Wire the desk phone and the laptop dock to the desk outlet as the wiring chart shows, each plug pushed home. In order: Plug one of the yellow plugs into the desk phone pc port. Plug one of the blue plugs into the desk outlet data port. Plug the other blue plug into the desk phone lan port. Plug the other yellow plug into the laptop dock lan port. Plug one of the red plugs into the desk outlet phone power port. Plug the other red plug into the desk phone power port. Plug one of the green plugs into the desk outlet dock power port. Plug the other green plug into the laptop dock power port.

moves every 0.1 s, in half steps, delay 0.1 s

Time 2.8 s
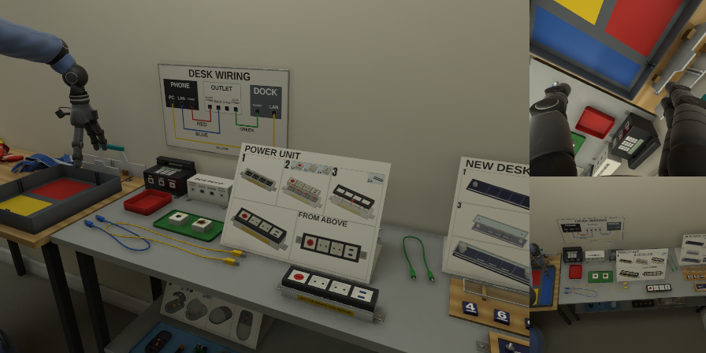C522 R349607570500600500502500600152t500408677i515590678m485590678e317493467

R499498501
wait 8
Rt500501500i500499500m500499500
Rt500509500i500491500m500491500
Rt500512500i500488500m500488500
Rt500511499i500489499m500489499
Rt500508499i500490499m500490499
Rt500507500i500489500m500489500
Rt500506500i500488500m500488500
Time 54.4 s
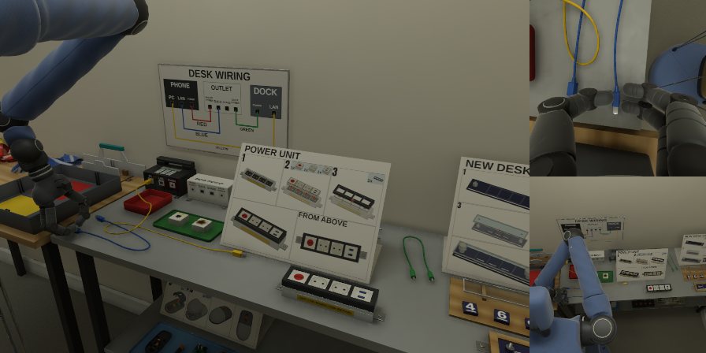C522 R360644503535594502458518411010t500483658i515516660m485516660e408492520

R496498496503486469500e395526507
R496502496503492480500t500501500i500499500m500499500
R499508499t500499500i500501500m500500501
R503506503500498497500t500500501i500499500m500500501
R504502504m500501500
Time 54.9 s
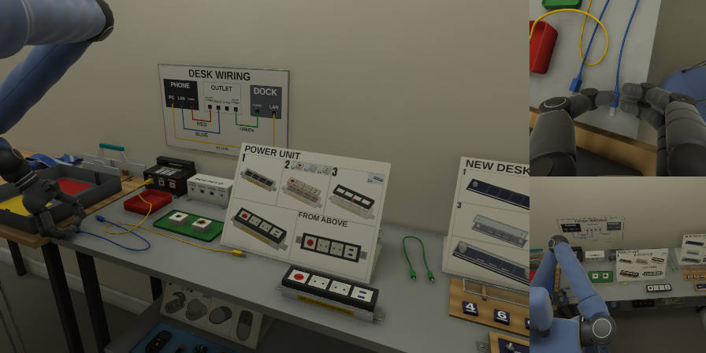C522 R360644503552585507471525408008t500484658i515515660m485514660e387497522

R501500504500502500500m500500499
R501502504501504501500
R501502504501506501500
R503502503501508501500
R501502501501510501500t500498502
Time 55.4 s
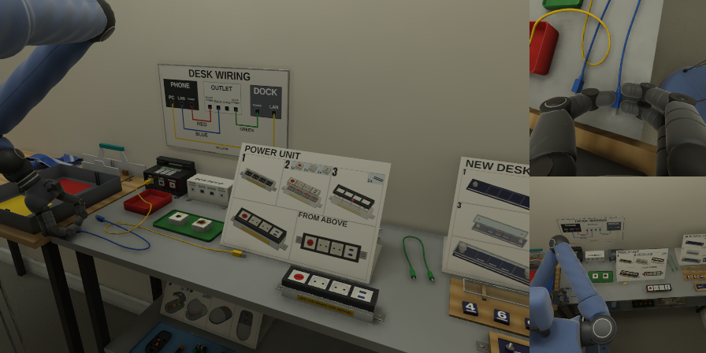C522 R360645504552585506469526408006t500485657i515514660m485515660e388497522

R500504503500510503500t500498503
R500504503500508506500
R501504504500508506500m500498500
R501504501497506509500
R501502501494504514500m500498501
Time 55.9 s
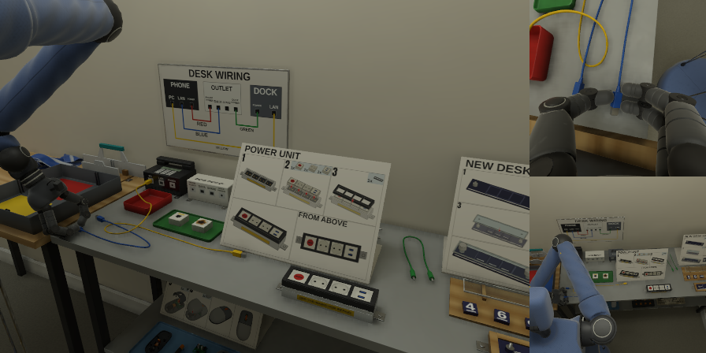C522 R361645505550587503461525411009t500483660i515514660m485515660e393497522

R503502503493502518500t500501499
R503502503490498521500
R501500501489498526500t500502498
R501500501489498528500
R504500501489498528500t500502498e624522471
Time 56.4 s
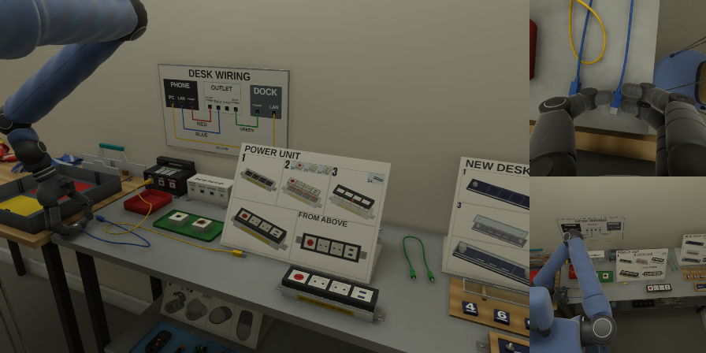C522 R361646506534594495458511410009t500483660i515514660m485514660e413496520

R503500503489500528500t500503498
R504502504496500530500
R503504503506500531500t500502498m500500499
R504504501513502527500t500502498
R503506503514502520500i500500501
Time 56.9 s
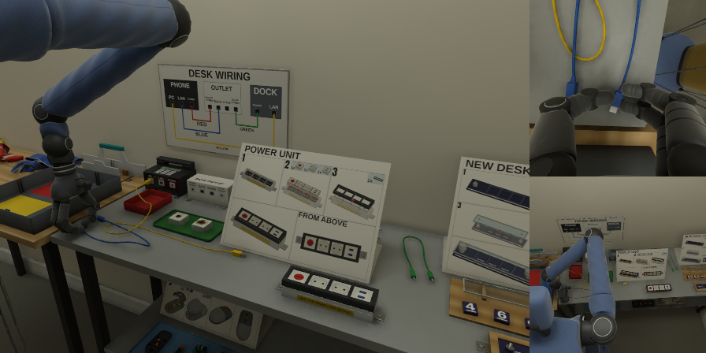C522 R361647507509599491458496409008t500484659i515514659m485514661e442500511

R500508503511500511500
R500510503509500503500t500498500i500502502m500502500
Ri500502501
R499504499t500498500i500503500
Rt500498501m500501500
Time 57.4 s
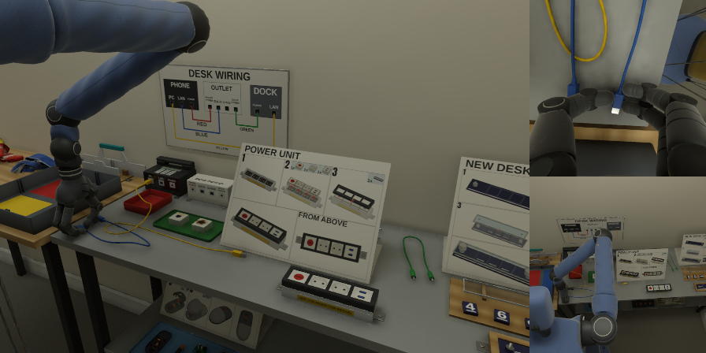C522 R362648508500600500457500409011t500483658i515516660m485517660e452502506

hold
Ri500502501
hold
Rt500504501i500498501m500497501
Ri500496501m500496501
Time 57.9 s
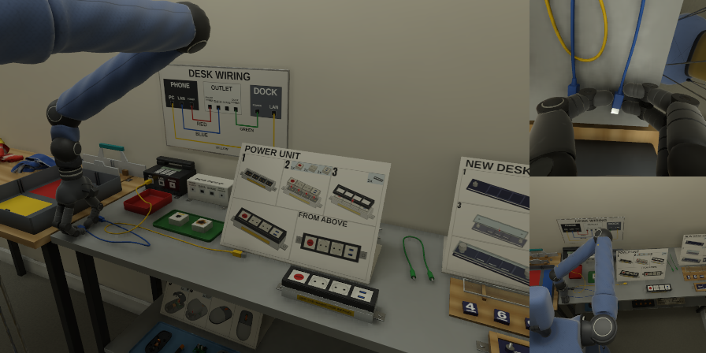C522 R362648508500600500457500410013t500482658i515517659m485517660e452502506

R497502497t500504500
Rt500500499i500499500m500499500
Rt500502499i500498499m500498499
Rt500504498i500497498m500497498
R499502499
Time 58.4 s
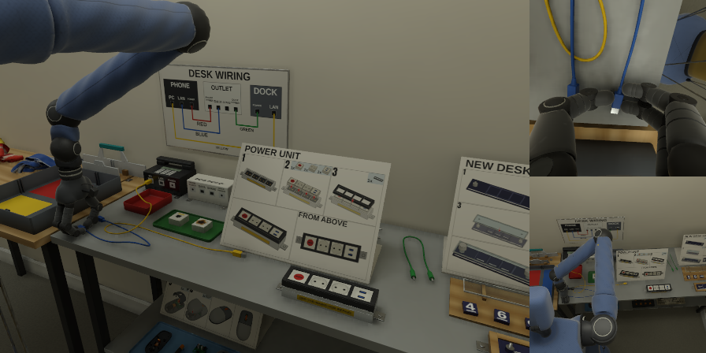C522 R362648508500600500457500409009t500483658i515515660m485515660e452502506

R499498499
R499492499
R497484497
R497480497
R499480499
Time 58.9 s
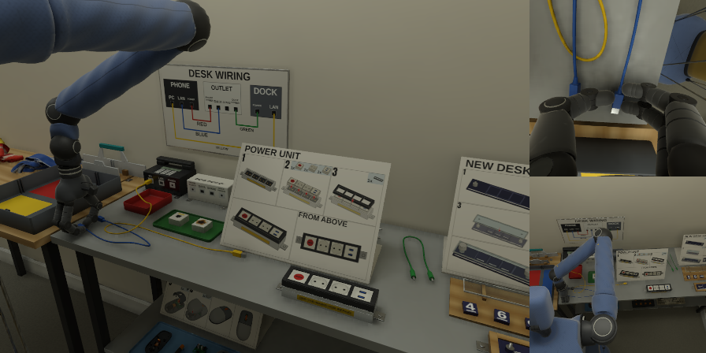C522 R362647507500600500457500410008t500484658i515515660m485515660e452501506

R497482500
R497486500
R497492500
hold
hold
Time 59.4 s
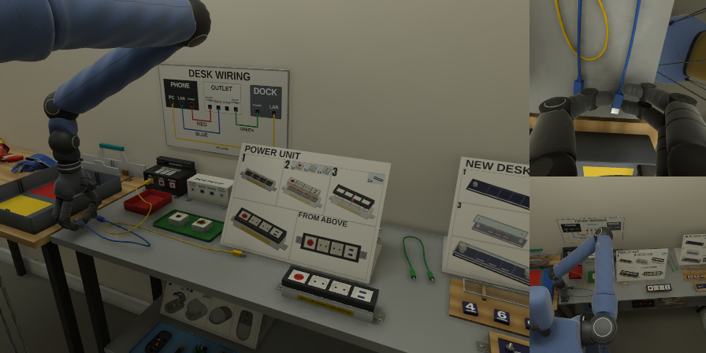C522 R362643508500600500457500410008t500484658i515515660m485515660e453499506

R517478503500512500500t500505497m500496498
R535456507500524500500t500509495i500493497m500492496
R550444509500532500500t500513493i500490495m500489495e561456464
R555444512499536501500t500513493e558454461
R561450515499536501500i500490495m500489495
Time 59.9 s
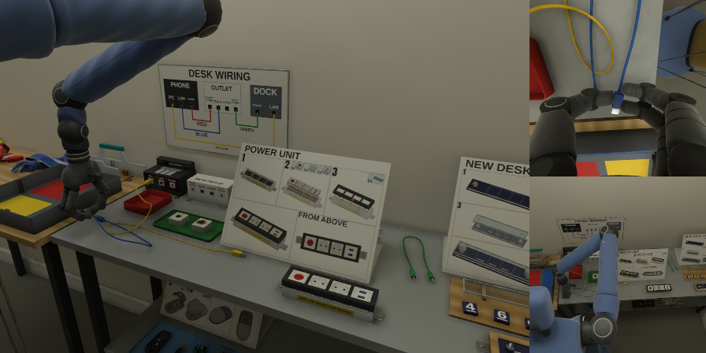C522 R371635509499600500441500419006t500485658i515514659m485515660e461493501

R569458518497536500500t500512493m500488494
R578470518499536499500
R585474522500536500500
R591484522500536500500e572490436
R594490522499534501500e567492434
